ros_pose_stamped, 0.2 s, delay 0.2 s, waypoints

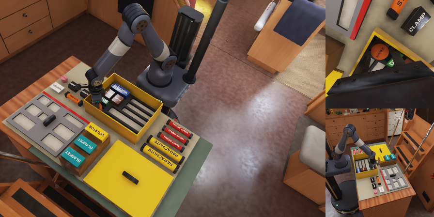R 432 -172 85, 0 0 -100, -64 -76 0, 58. Base. Camera 985 354 1191, -56 -16 -81, -52 83 19
pose: {position: {x: 0.4316, y: -0.1717, z: 0.0846}, orientation: {x: -0.939, y: 0.343, z: 0.000, w: 0.002}}
gripper: {position: 0.0576}
base: {forward: 0.0000, left: 0.0000, turn_left: 0.000}

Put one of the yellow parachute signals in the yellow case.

pose: {position: {x: 0.4313, y: -0.1572, z: 0.1565}, orientation: {x: -0.939, y: 0.344, z: 0.002, w: 0.000}}
base: {forward: 0.0006, left: 0.0003, turn_left: 0.000}
